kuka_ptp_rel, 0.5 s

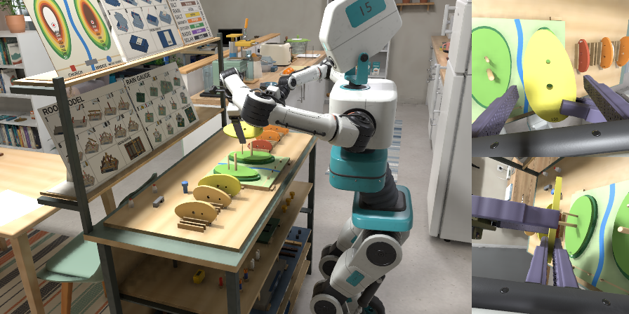R joints 110 62 -104 127 110 -26 70, 435 -32 1066, 31 82 -48, -3 -50 -87, 9. L joints 111 28 -95 88 -55 71 -120, 472 -6 1059, -4 -49 -87, 5 -87 49, 114. Torso joints 327. Base. Camera 8 1482 1574, 30 -88 -38, -95 -31 -4

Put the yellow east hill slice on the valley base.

R: GRIP(0.0)
L: PTP_REL {A1 0.06, A2 0.00, A3 -0.03, A4 0.13, A5 -0.11, A6 -0.07, A7 0.11}
L: GRIP(50.2)
